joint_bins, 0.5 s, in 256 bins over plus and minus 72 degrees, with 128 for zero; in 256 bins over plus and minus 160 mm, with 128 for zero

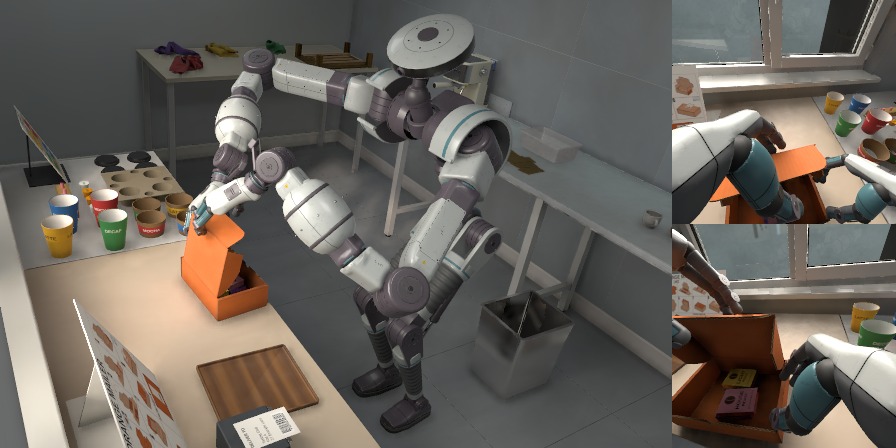R joints 127 57 -119 115 48 -27 99, 721 -131 852, -3 57 -82, 100 -4 -6, 48, tips 21 24 153, 30 92 155, 6 92 154. L joints 82 26 -40 111 47 -90 72, 748 -23 980, -10 -51 -85, -98 -8 16, 85, tips 22 -5 153, 30 -111 154, 6 -111 154. Torso joints 387. Base. Camera 1297 1310 1784, -50 -72 -48, -85 52 11

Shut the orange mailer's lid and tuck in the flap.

125 127 130 128 124 127 131 102 128 128 128 128 128 128 128 128 128 128 128 128 128 128 128 128 182 128 128 128 128 128 128 128 128 129 128 128 128 128
